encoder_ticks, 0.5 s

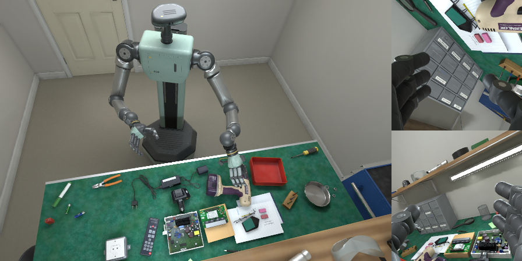R joints 20 18 -26 116 -8 -17 140, 650 -5 1162, 78 57 25, 63 -70 -33, 91, tips 0 -55 145, 23 53 147, 0 53 147, -23 53 147. L joints 32 37 -6 95 -27 -78 10, 719 496 1022, 65 48 -59, -75 47 -46, 65, tips 0 42 145, 23 -40 147, 0 -40 147, -23 -40 147. Torso joints 725. Camera 1168 194 2083, -56 3 -83, -8 99 9
2273,2252,1751,3367,1955,1857,3641,91,0,-55,145,23,53,147,0,53,147,-23,53,147,2409,2465,1980,3124,1737,1161,2160,65,0,42,145,23,-40,147,0,-40,147,-23,-40,147,725

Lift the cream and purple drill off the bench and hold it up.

2279,2250,1754,3391,1949,1807,3653,92,0,-56,145,23,54,147,0,54,147,-23,54,147,2427,2270,2220,3045,1653,1098,2127,65,0,42,145,23,-41,147,0,-41,147,-23,-41,147,725
